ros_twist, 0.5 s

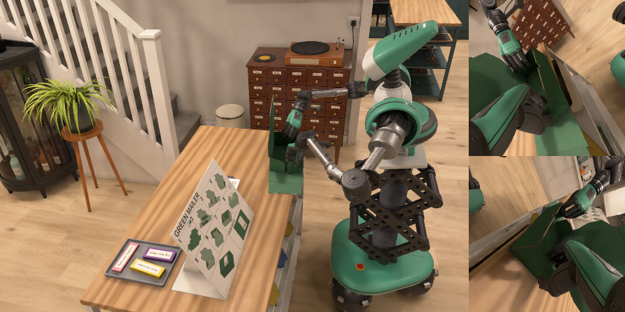R 495 -118 855, 45 3 -89, -12 99 -3, 27, tips 14 26 124, 21 68 125, 4 68 126, -13 69 121, -27 71 109. L 425 122 853, 21 11 -97, -23 97 6, 0, tips 16 -40 123, 22 -53 126, 4 -50 124, -13 -46 122, -28 -49 109. Base. Camera 248 1603 1884, 25 -80 -55, -96 -26 -6

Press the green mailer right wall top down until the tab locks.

right_twist: {linear: {x: -0.039, y: 0.017, z: 0.092}, angular: {x: -0.03, y: 0.31, z: 0.04}}
right_gripper: {position: 0.047}
right_thumb: {thumb_x: 0.001, thumb_y: -0.023, thumb_z: 0.001}
right_index: {index_x: 0.000, index_y: 0.024, index_z: 0.001}
right_middle: {middle_x: 0.000, middle_y: 0.024, middle_z: 0.000}
right_ring: {ring_x: 0.001, ring_y: 0.023, ring_z: 0.000}
right_little: {little_x: 0.000, little_y: 0.022, little_z: 0.000}
left_twist: {linear: {x: -0.036, y: -0.006, z: 0.002}, angular: {x: 0.01, y: -0.01, z: 0.06}}
left_gripper: {position: 0.000}
left_thumb: {thumb_x: -0.007, thumb_y: 0.052, thumb_z: 0.027}
left_index: {index_x: 0.005, index_y: -0.040, index_z: 0.019}
left_middle: {middle_x: 0.000, middle_y: -0.010, middle_z: 0.006}
left_ring: {ring_x: -0.002, ring_y: -0.007, ring_z: 0.004}
left_little: {little_x: 0.000, little_y: 0.000, little_z: 0.000}
cmd_vel: {linear: {x: 0.000, y: 0.000}, angular: {z: 0.000}}
